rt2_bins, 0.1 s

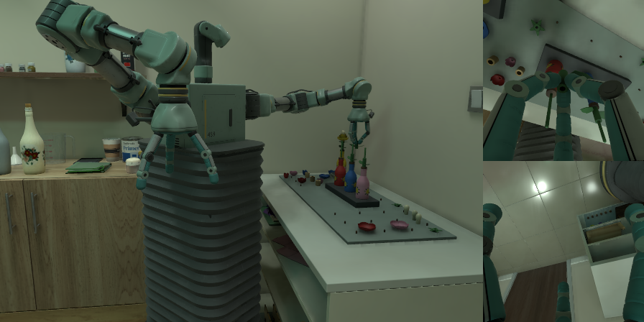R 388 -426 280, 0 0 -100, 0 100 0, 142, tips 0 -82 147, 71 41 147, -71 41 147. L 295 690 235, 0 1 -100, 97 25 1, 7, tips 0 10 146, 10 -6 146, -11 -6 146. Base. Camera 973 -897 451, -64 74 -19, 76 65 1

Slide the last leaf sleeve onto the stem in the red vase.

0 128 128 128 128 128 128 0 128 128 128 128 128 128 128 128 128 126 124 138 128 128 128 255 128 128 128 128 128 128 128 128 128 128 128 128
